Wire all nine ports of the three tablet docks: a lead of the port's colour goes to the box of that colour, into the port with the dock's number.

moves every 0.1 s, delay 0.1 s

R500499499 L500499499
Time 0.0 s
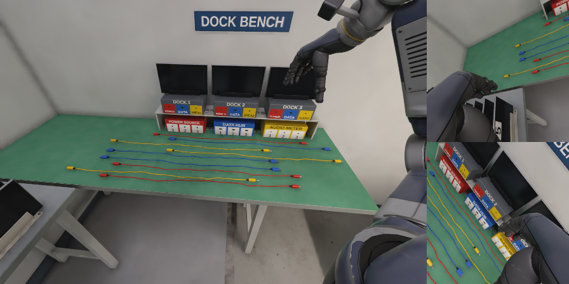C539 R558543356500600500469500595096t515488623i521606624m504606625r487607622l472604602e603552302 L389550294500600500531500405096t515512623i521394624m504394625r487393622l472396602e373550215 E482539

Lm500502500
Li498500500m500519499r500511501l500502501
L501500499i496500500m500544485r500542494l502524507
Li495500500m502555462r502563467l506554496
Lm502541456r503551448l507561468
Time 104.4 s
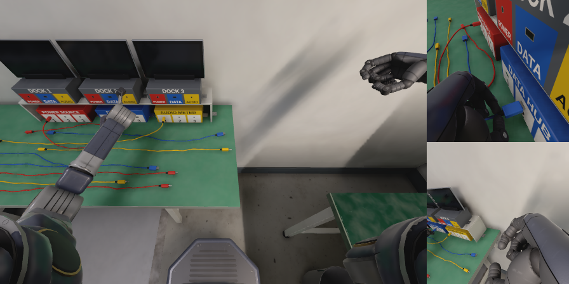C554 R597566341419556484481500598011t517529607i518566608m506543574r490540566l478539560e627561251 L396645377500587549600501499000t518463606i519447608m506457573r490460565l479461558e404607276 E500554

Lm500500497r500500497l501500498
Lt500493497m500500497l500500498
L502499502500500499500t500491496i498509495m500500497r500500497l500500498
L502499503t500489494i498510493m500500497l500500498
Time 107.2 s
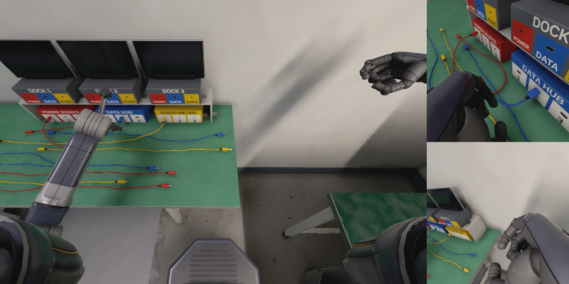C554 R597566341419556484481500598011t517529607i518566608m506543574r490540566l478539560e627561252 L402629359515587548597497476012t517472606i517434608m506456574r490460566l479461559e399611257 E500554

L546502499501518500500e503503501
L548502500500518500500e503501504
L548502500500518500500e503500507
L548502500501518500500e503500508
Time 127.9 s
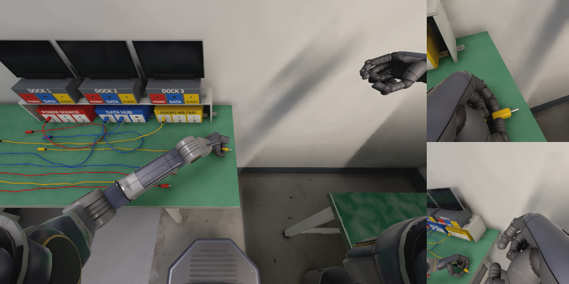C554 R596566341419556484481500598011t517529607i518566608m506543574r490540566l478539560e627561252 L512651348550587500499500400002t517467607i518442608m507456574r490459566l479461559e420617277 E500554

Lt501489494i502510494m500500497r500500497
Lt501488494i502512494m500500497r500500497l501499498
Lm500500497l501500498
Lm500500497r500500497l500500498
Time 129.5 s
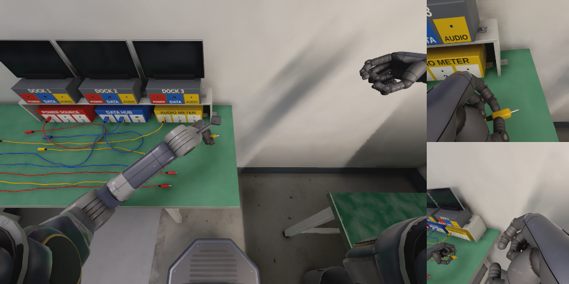C554 R596566341419556484481500598011t517529607i518566608m506543574r490540566l478539560e627561252 L497634351548586516533500405001t518466606i519443608m507455563r490458556l478458551e420617276 E500554

L477499504500482500500e505503497
L478502503500482501500e506503498
L477503503500481501500e506503499
L478503504500481500500e506503500
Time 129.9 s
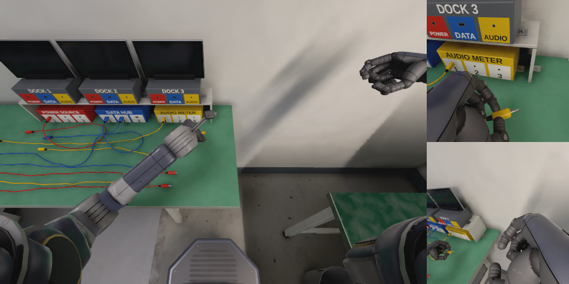C554 R596566341419556484481500598011t517529607i518566608m506543574r490540566l478539560e627561252 L487633354541587528557500418001t518466606i519443608m507455563r490457556l478458551e422619274 E500554

L478503504500482500500e506502502
L478503504500482500500e505501503
L478503504500482500500e506500505
L478503504500481500500e506499506
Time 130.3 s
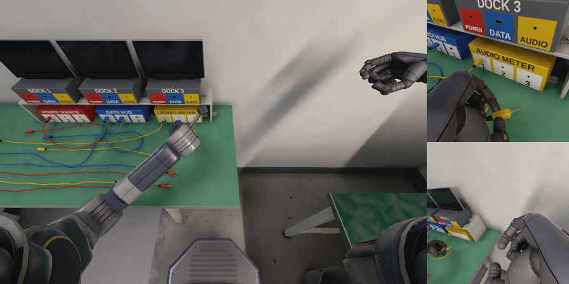C554 R596566341419556484481500598011t517529607i518566608m506543574r490540566l478539560e627561252 L477634356532587539578499437001t518466606i519443608m507455563r490457556l478458551e424620275 E500554

L478503504501481501500e506498507
L478503504500481501500e506497508
L480504506500482500500e506496510
L483504509500483500500
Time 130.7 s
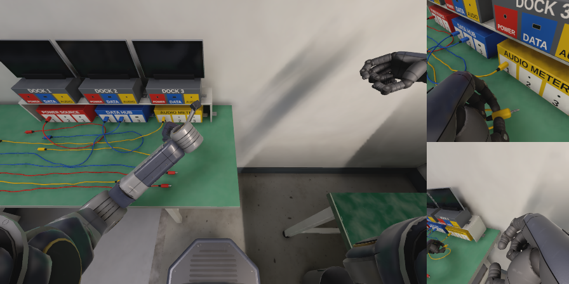C554 R596566341419556484481500598011t517529607i518566608m506543574r490540566l478539560e627561252 L467636359519587546593500462001t518466606i519443608m507455563r490457556l478458551e427619277 E500554

L487506513500485500500
L493508517500486500500
L497508520500488500500
L499508521500489500500
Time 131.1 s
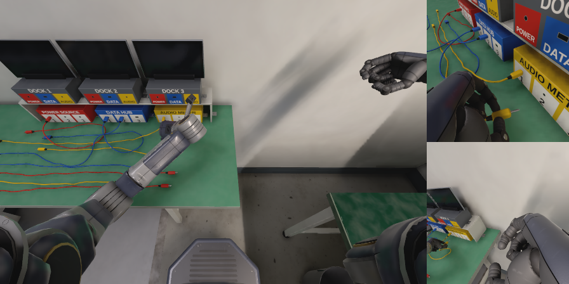C554 R596566341419556484481500598011t517529607i518566608m506543574r490540566l478539560e627561252 L462638364509587549598500482001t517466606i519443608m507455563r490457556l478458551e431617283 E500554

L500508520500490500500
L500507517501492500500
L500504511501494500500
L499501504
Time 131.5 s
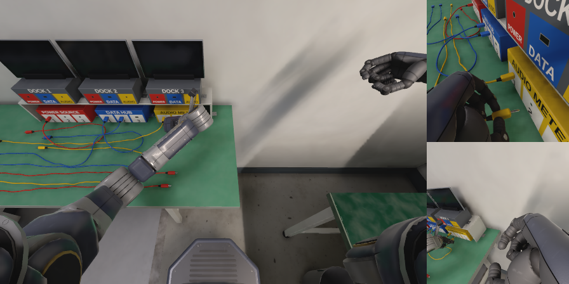C554 R596566341419556484481500598011t517529607i518566608m506543574r490540566l478539560e627561251 L461643374500587550600500500001t517466606i519443608m507455563r490457556l478458551e437612291 E500554

L499500500t502487493i503513492
hold
hold
L498500503501500499500
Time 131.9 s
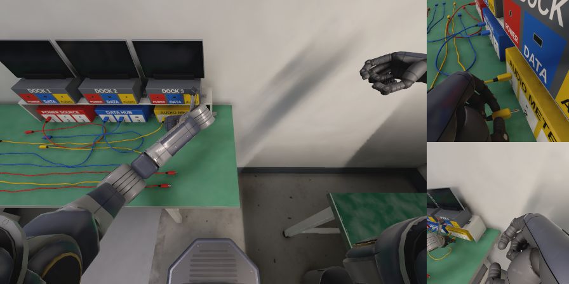C554 R596566341419556484481500598011t517529607i518566608m506543574r490540566l478539560e627561251 L461643375498586550600500503001t518466606i518443608m507455563r490457556l478458551e439611293 E500554

L498501506502499499500
L498501507502499500500
L499500506
L499499504
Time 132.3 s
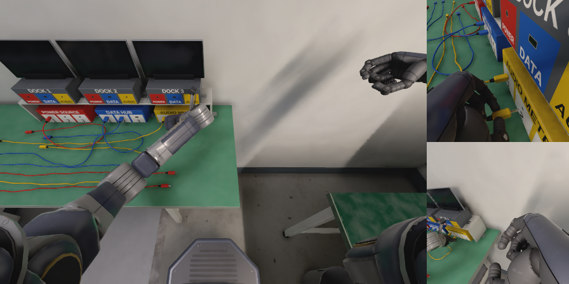C554 R596566341419556484481500598011t517529607i518566608m506543574r490540566l478539560e627561251 L461644377499586552600499504001t518466606i518443608m507455563r490457556l478458551e439610293 E500554

L499499503
L499500502
hold
hold
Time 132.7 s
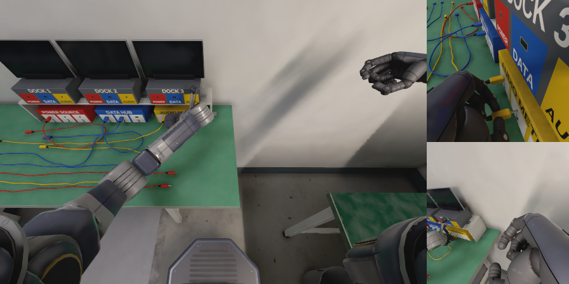C554 R596566341419556484481500598011t517529607i518566608m506543574r490540566l478539560e627561251 L461644379498585552600500504001t517466606i518443608m507455563r490457556l478458551e440609294 E500554

hold
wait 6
Lt502481489i504518488
L499499502t503478486i505521485
L499499504t503477486
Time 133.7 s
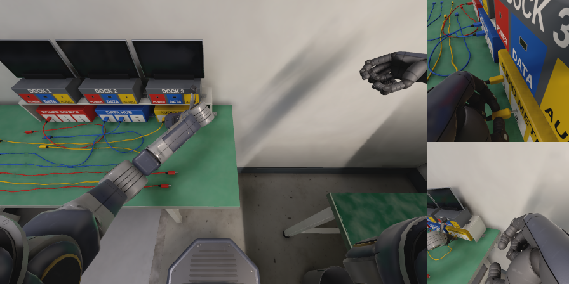C554 R596566341419556484481500598011t517529607i518566608m506543574r490540566l478539560e627561252 L461644380498585552600500504001t517466606i518443608m507455563r490457556l478458551e440609294 E500554

L500499505i505522484
L500500505
L500500505
L500499506
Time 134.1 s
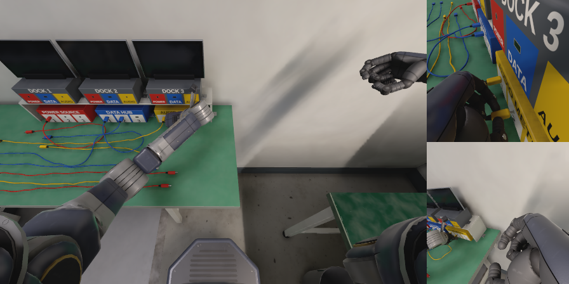C554 R596566341419556484481500598011t517529607i518566608m506543574r490540566l478539560e627561252 L461644381498585552600500504001t516465606i518442609m507455563r490457556l478458551e441609296 E500554

L500499507
L500500507
L500499505501500499500
hold
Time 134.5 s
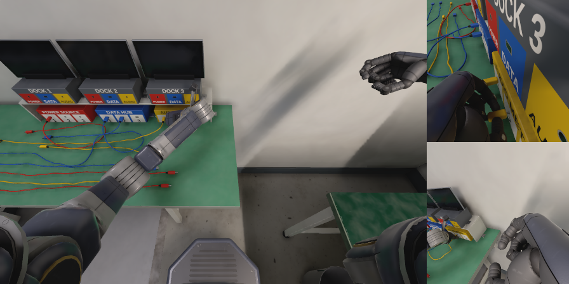C554 R596566341419556484481500598011t517529607i518566608m506543574r490540566l478539560e627561252 L461644383498585552600500504001t515465606i518442609m507455563r490457556l478458551e442607297 E500554

hold
hold
hold
L500499501t505480487i505521485m500500501r500500501l500500501
Lt504488493i503512491m500501505r500500503l500500503
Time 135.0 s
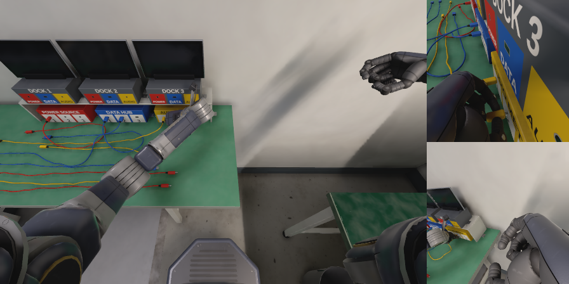C554 R596566341419556484481500598011t517529607i518566608m506543574r490540566l478539560e627561252 L461644384498585553600499504001t515465606i518442609m507455563r490457556l478458551e442607297 E500554

L499499500t503499499i500501497m500502508r500502508l501502507e498497503
L499499499t503503501i500496499m499500506r500501506l501502504
L499499498500501501500t503503501m499499505l501501503
L499500496t502503501i500497500m500499504r500500503l500500502
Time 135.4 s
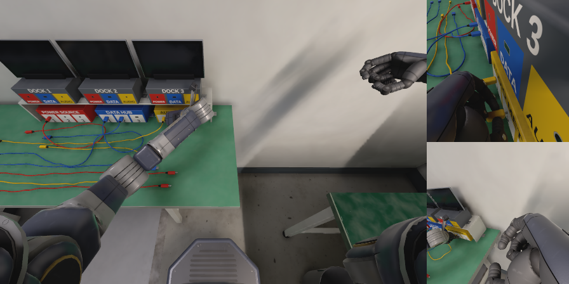C554 R596566341419556484481500598011t517529607i518566608m506543574r490540566l478539560e627561252 L461644383499585553600499504001t516465606i518442608m507457569r490459561l478460555e441607297 E500554

L499501490499502500500t500501500m500500502
L499501486499502500500m500500502r500500503l500500502
L499502486499502500500i500501500r500501503
L500502488499502500500
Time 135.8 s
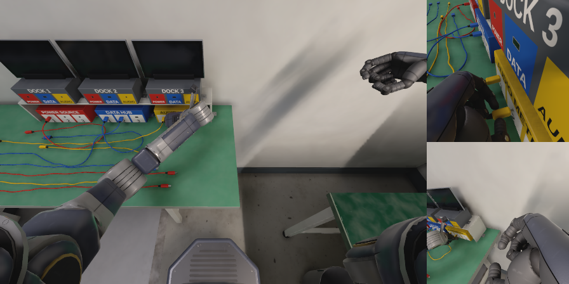C554 R596566341419556484481500598011t517529607i518566608m506543574r490540566l478539560e627561251 L461644380499585552600500501006t518468607i518438608m506456573r490459565l478460558e439609294 E500554

L500501492500502500500
Ll501501501
Lr500500499
hold
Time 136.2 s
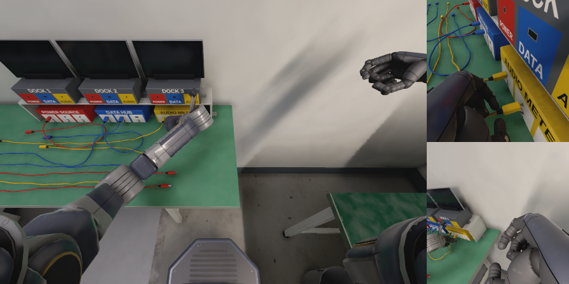C554 R596566341419556484481500598011t517529607i518566608m506543574r490540566l478539560e627561251 L462644377501586552600500499005t518468607i518439608m506456574r490460567l478460559e438611292 E500554

Lt500496500i500504500
L498500500t500495500i501505500
Li501505500
L498500499i501505500
Li499500500
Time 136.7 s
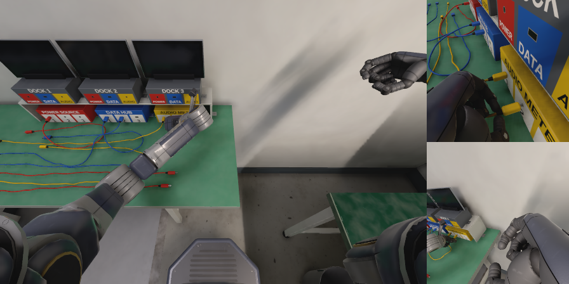C554 R596566341419556484481500598011t517529607i518566608m506543574r490540566l478539560e627561251 L461645377500586552600500499000t518464607i519443608m506456574r490460566l479461560e438611292 E500554

L499499500t500499500
L500499501500499499500t500499498i500504497
L500499503500498498500t501493495i502511494m500500498r500500497l500500498
L500498504500497498500t501491494i502513493m500500497l501500497
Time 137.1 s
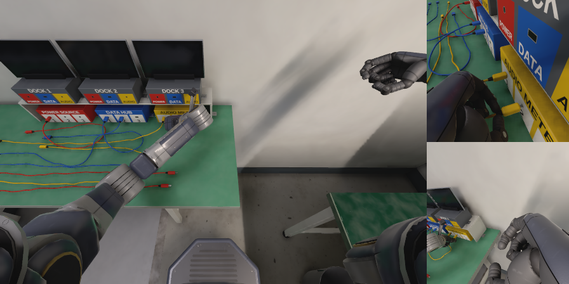C554 R596566341419556484481500598011t517529607i518566608m506543574r490540566l478539560e627561252 L461645377501586551600499500000t517463606i519444608m506456574r490460566l479461560e438611292 E500554

L501498506500497498500t502490494m500500497r500500497
L501498508501498498500t502489494i502513493m500500497r500500497l501499497
L503497511502499498500t501487493i500514492m500500497r500500497
L503497511501498499500m500500497r500500497l500500498
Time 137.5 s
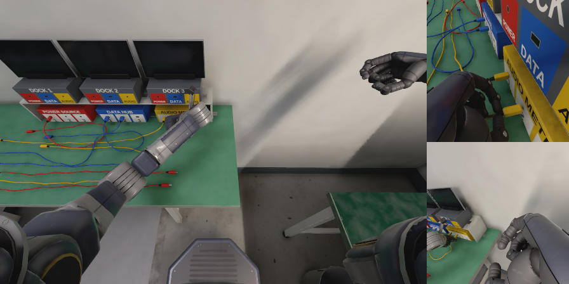C554 R596565341419556484481500598011t517529607i518566608m506543574r490540566l478539560e627561253 L461645379501586551600496505000t518462605i521446607m506456569r490460562l479461556e440610295 E500554

L502497509m500500497r500500497l500500498
L501497509501500499500i503514492m500500497l500500498
L501497509m500500497r500499497l500499498
L501497509501500499500
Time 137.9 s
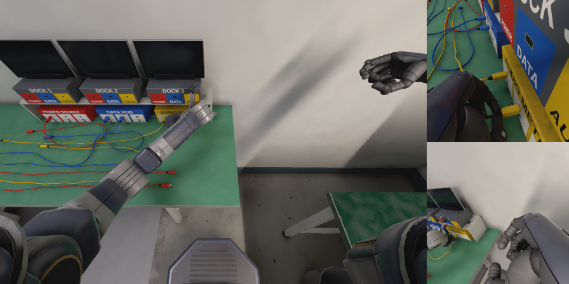C554 R596566341419556484481500598011t517529607i518566608m506543574r490540566l478539560e627561253 L461645380500586551600496508000t517462605i519447607m506456566r490460560l479460554e441609296 E500554

Lm500499498l500499498
Lm500499498r500499498
L501497508
L501497504t502492495i502508495m500500502r500500501l500500501
L501496499t501502500i500497499m500501507r499499504l500501503
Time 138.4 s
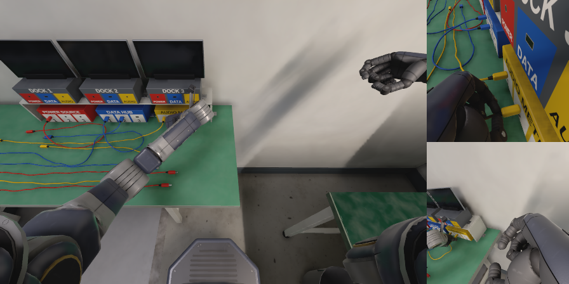C554 R596566342419556484481500598011t517529607i518566608m506543574r490540566l478539560e627561253 L461645380500586551600495508000t517462605i519447607m506455563r490459557l478459551e441609296 E500554

L501494493t500509502i498489501r500501505l501502507
L501489487501501500500t499511503i496488501m500501508l500501504
L500483478500503500500r500502504
L498477474500506500500t500503500i499497500m500500504r500501503l500500502e485506490
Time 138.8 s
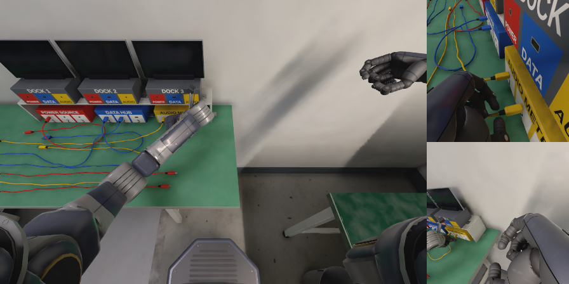C554 R596566341419556484481500598011t517529607i518566608m506543574r490540566l478539560e627561251 L462643376501586552600495507007t517469607i518437608m506456570r490459562l479461557e439611292 E500554

L497475472500512501500
L497477472500517501500r500500502
L495481474500518501500r500499501l501500501
L493484478500518500500r500499501
